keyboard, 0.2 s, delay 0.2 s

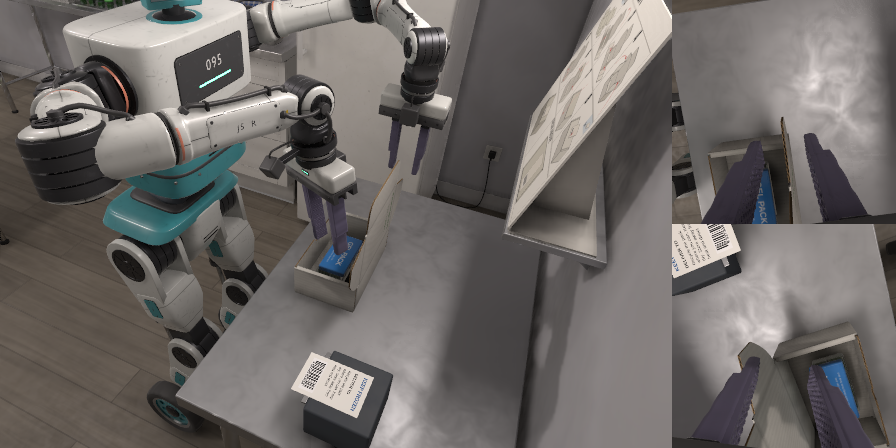R 17 528 593, 17 99 0, -61 11 78, 48. L 174 516 829, 1 100 10, 92 3 -39, 41. Base. Camera 741, 3 64 77, 100 -5 0

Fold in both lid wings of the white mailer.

R> d20 r3 s6 k1 q10 j5 x8
